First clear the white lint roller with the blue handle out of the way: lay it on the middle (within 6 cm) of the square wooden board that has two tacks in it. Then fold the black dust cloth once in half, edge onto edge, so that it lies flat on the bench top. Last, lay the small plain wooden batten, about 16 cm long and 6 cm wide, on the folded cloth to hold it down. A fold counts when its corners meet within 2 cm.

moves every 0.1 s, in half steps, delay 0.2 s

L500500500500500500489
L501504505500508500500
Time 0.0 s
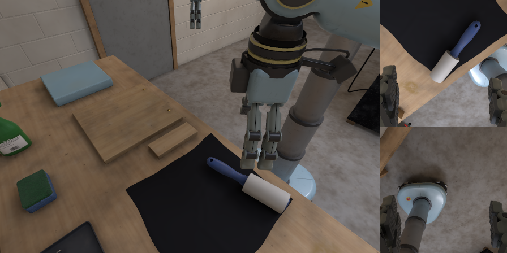C544 R507573490500600499507501600104e582542485 L527566311501600500507500600104e603524296

L504510516501520498468
L506518529499534497500
R502498501 L507526539500546496467
L507528544500552496500
L507528544500552496487
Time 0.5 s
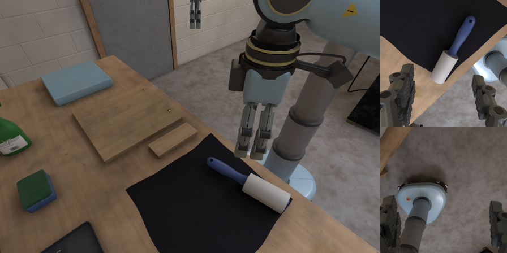C544 R507573490500600499507501600104e582542485 L528569315502600500524500597066e603527299

L506522536499544497500
L505518526501534498500
L502510515501520498500
hold
hold
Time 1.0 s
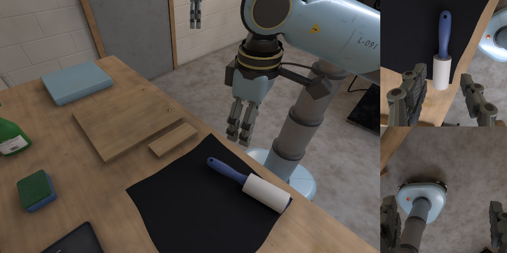C544 R507573490500600499507501600104e582542485 L529575324505600500559498581046e602537310

hold
R500502500 L502500501
R500508500e500510500 L502508501e501508498
R500522500e500524500 L500524500e500524500
R503538499e500540500 L500540500e500538500
R500552500e503546499 L500552500e502546501
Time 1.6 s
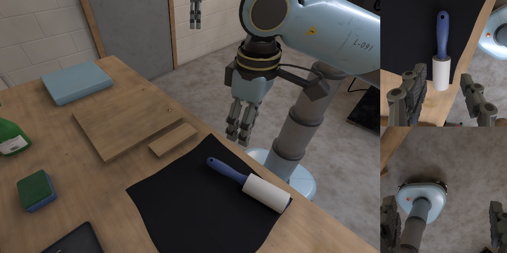C544 R507574490500600499507501600104e582544485 L529576324505600500559497580046e602539310

R500556500e503548499 L502554501e503548502
R500550500e502546501 L502548501e502546501
R502544501e502546501 L500544500e500544500
R502542501e500544500 L501542498e498544499
R502542501e500544500 L501542498e501544498
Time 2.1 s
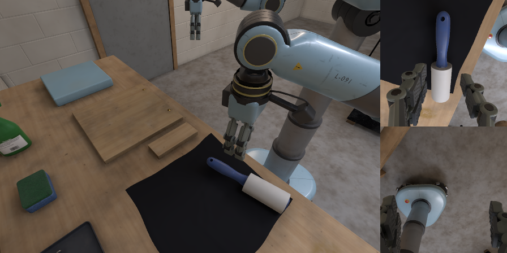C544 R507586490500600499507501600104e583553485 L529588324505600500559497581046e602549311

R500542500e500544500 L500542500e501544498
R500542500e500544500 L500542500e500544500
R500538500e498544499 L502538501e499542497
R500526500e496540500 L502526501e497536493
L500512500
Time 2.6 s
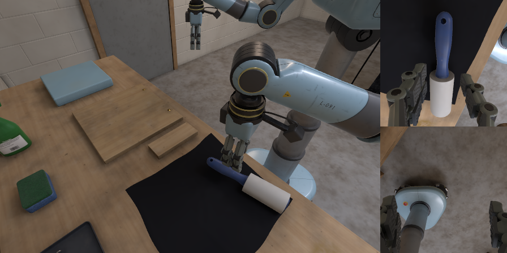C544 R507598490500600499507501600104e582566485 L529600324505600500559497581046e602562310

hold
hold
hold
hold
L502504501
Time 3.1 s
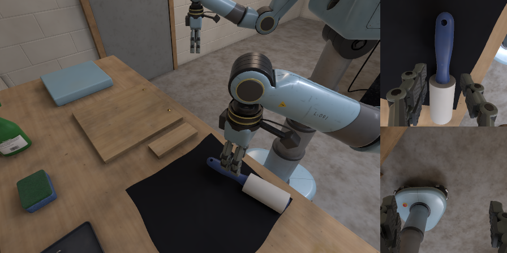C544 R507600490500600499507501600104e582569485 L529602324505600499559497580046e602564310

L504526500497500498500
L507548497493500496500
L507560497491502495500
L507558497492500498500
L505554499496500500500
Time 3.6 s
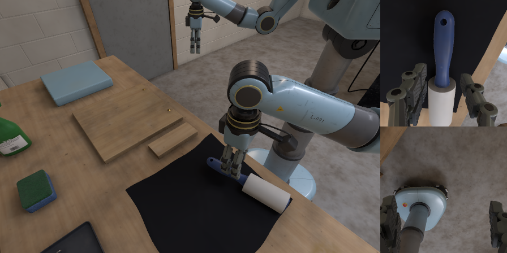C544 R507600490500600499507501600104e582569485 L530609324507600497559498581046e603568315

L504546498
L501526498
L500510500
hold
L502498501500500500460
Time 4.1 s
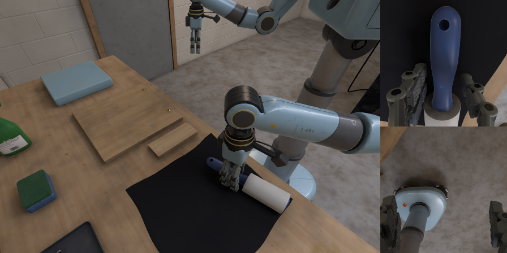C544 R507600490500600499507501600104e582569485 L531619323508600494560500580046e604571319

L502498501500500500460
L500498500500500500460
L500500500500500500460
hold
hold
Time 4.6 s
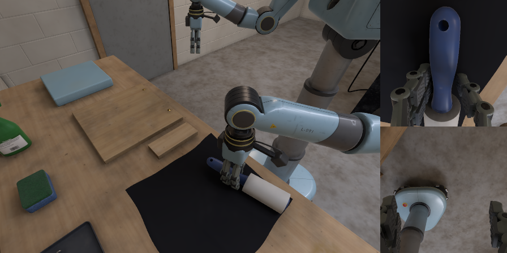C544 R507600490500600499507501600104e582569485 L530619323508600494560500580022e605571319

hold
hold
hold
hold
L494476506502500501500
L487452513505500503500
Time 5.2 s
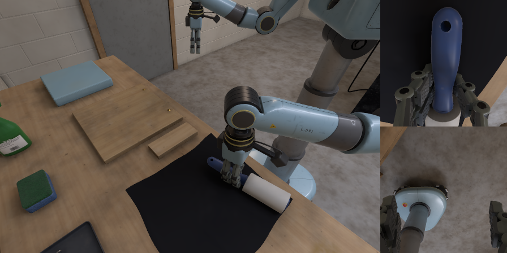C544 R507600490500600499507501600104e582569485 L530620323508600494560500580021e605571319

L471432525508506507500
L459428538509514508500
L438446554509526512500
L423472566506536517500
L415492573504542521500
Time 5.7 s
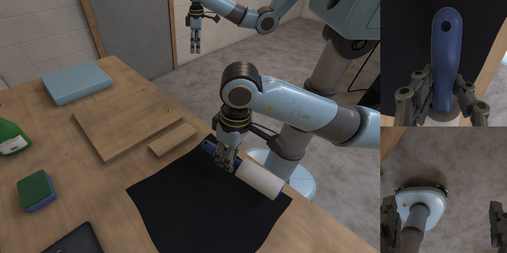C544 R507600490500600499507501600104e582569485 L522605331501600500567499574021e597570320

L414496575501544522500
L414498575501546522500
L414500575498546522500
L412500573497544524500
L414500574495544525500
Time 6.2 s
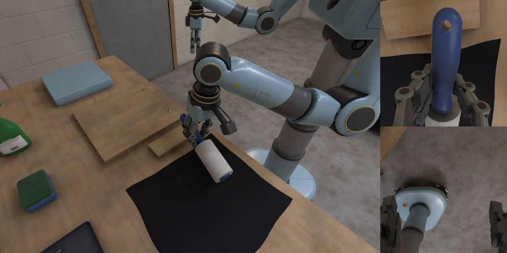C544 R507600490500600499507501600104e582569485 L503605347487599505588509547021e586573337

L414498574493544524500
L414498574492542525500
L412498573492542525500
L414498575489542526500
L414498574486542527500
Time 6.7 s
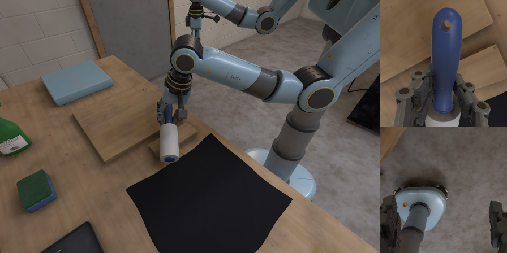C544 R507600490500600499507501600104e582569485 L478605368468594509595531507021e573570358

L414498575486540527500
L418500572486538527500
L423502566486536524500
L438510554489526519500
L450516540492516514500
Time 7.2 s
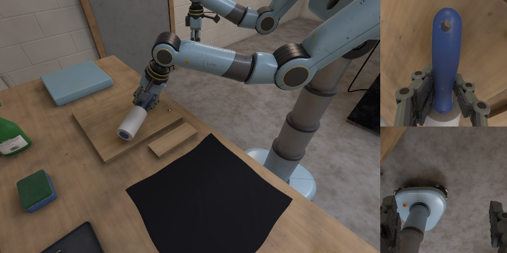C544 R507600490500600499507501600104e582569485 L457605386453587513583548471021e563561370

L466528531495508509500
R503500499 L472534523497504505500
L478536517
L482532515
L490520508
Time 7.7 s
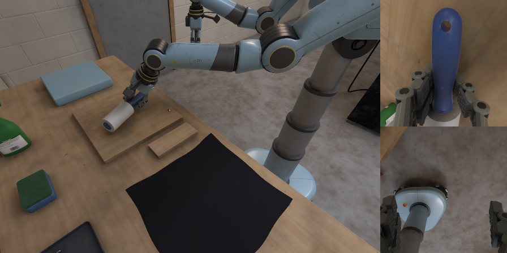C544 R507600490500600499507501600104e582569485 L448612394449585514577552463021e555551374

L498508503
hold
hold
hold
L500500500500500500516
hold
